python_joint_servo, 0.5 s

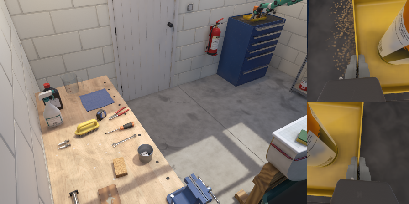R joints -8 50 27 -6 -47 12, 599 -130 117, 52 0 -85, 0 -100 0, 2. L joints -9 51 27 -6 -46 11, 599 127 117, 52 0 -85, 0 -100 0, 2. Torso joints 458. Base. Camera -1462 2773 1038, 69 -37 -62, -47 -88 0
right.servo_j([-0.146, 0.881, 0.477, -0.108, -0.815, 0.203])
right.gripper.move(0.002)
left.servo_j([-0.152, 0.888, 0.464, -0.106, -0.810, 0.200])
left.gripper.move(0.002)
torso.move(0.458)
base.move(0.000, 0.000, 0.000)

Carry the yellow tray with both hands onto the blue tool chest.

right.servo_j([-0.148, 0.841, 0.494, -0.114, -0.789, 0.209])
right.gripper.move(0.000)
left.servo_j([-0.156, 0.850, 0.478, -0.115, -0.782, 0.212])
left.gripper.move(0.000)
